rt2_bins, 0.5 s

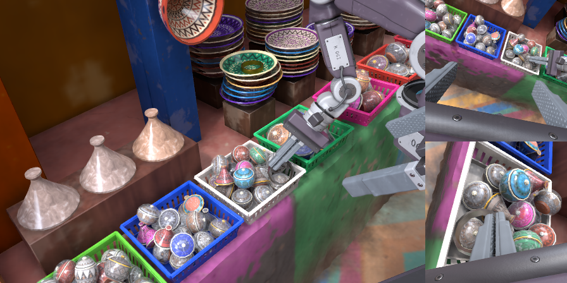R 308 -405 98, 67 -9 -73, 59 -54 60, 3. L 368 17 453, 27 -68 -68, -86 -48 14, 110. Camera 668 335 790, -21 -78 -59, -94 32 -10

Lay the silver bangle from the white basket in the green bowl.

0 130 126 149 128 128 128 255 128 128 128 128 128 128 0
